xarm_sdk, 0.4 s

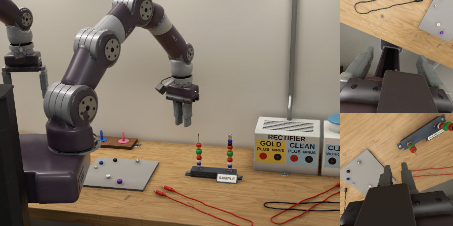R 444 -460 181, 1 -1 -100, -58 -81 0, 22. L 350 -3 316, 0 0 -100, 0 -100 0, 94. Base. Camera -1230 -461 823, 94 2 -34, 1 -100 -3
right.set_servo_cartesian([443.7, -460.3, 181.2, 179.9, -0.6, -35.5])
right.set_gripper_position(203)
left.set_servo_cartesian([350.1, -3.3, 316.5, -179.8, 0.1, 0.0])
left.set_gripper_position(850)
base.move(0.0, 0.0, 0.0)

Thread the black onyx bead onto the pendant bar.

right.set_servo_cartesian([472.3, -382.6, 148.8, 180.1, -0.4, -24.6])
left.set_servo_cartesian([350.6, -3.7, 316.3, -179.9, 0.1, 0.0])
